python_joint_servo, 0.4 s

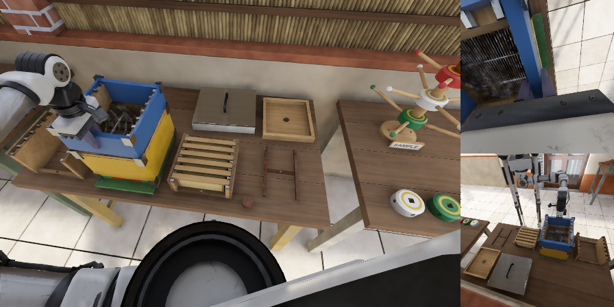R joints -78 97 87 99 85 93 91, 697 255 248, 0 4 -100, -92 38 2, 16. Torso joints 668. Base. Head -15 54. Camera 240 -18 710, 56 -15 -81, -26 -97 0
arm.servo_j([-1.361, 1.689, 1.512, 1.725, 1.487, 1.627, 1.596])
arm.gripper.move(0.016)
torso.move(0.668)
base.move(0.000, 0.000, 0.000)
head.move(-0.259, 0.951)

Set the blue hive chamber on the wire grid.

arm.servo_j([-1.388, 1.659, 1.502, 1.728, 1.476, 1.600, 1.616])
arm.gripper.move(0.000)
